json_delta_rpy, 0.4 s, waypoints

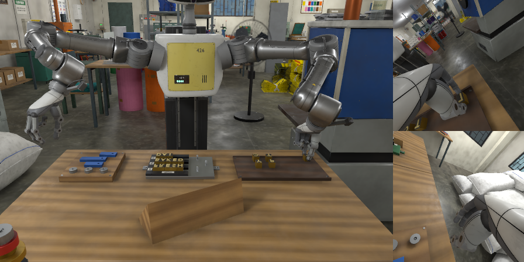R 525 -520 133, 0 0 -100, 61 -79 0, 29, tips 15 28 134, 25 73 135, 7 73 135, -11 44 72. L 562 364 32, -2 1 -100, 100 -8 -2, 13, tips 15 -30 134, 16 -72 136, 7 -47 80, -11 -43 71. Base. Camera 1478 -184 478, -93 14 -34, 15 99 0

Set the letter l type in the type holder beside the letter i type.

{"right": {"thumb": {"thumb_x": -0.6, "thumb_y": -0.4, "thumb_z": 0.1}, "index": {"index_x": 0.2, "index_y": -0.4, "index_z": 0.0}, "middle": {"middle_x": 0.2, "middle_y": -0.2, "middle_z": 0.3}, "ring": {"ring_x": 0.0, "ring_y": 0.3, "ring_z": 0.0}}, "left": {"position": {"x": 0.0, "y": 0.2, "z": 0.1}, "grip": 0.00, "thumb": {"thumb_x": 0.2, "thumb_y": -5.6, "thumb_z": -0.8}, "index": {"index_x": 0.9, "index_y": 8.3, "index_z": -1.7}, "middle": {"middle_x": -0.2, "middle_y": -0.4, "middle_z": -0.6}, "ring": {"ring_x": -0.1, "ring_y": -0.8, "ring_z": -0.5}}}
